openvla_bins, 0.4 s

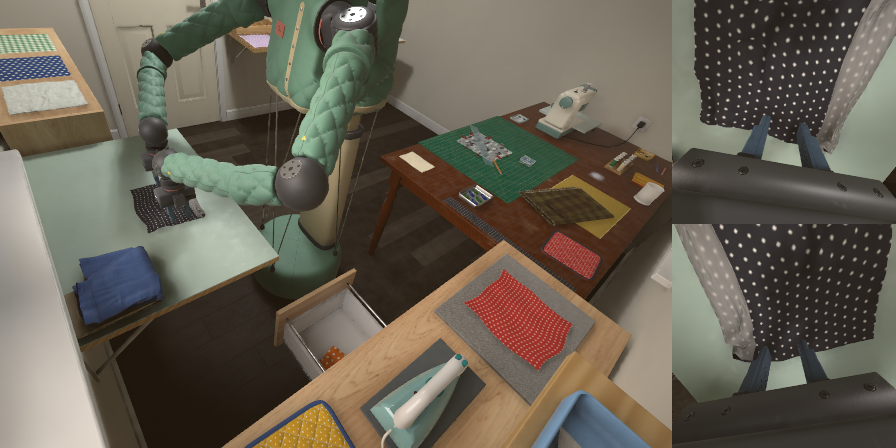R -634 -159 1247, -16 70 69, -81 30 -50, 38. L -528 -29 1137, -17 71 69, 77 -34 54, 38. Base. Camera 1663, 16 -71 -69

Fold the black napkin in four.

127 131 131 128 128 128 89 128 131 131 128 128 128 88 128 128 128
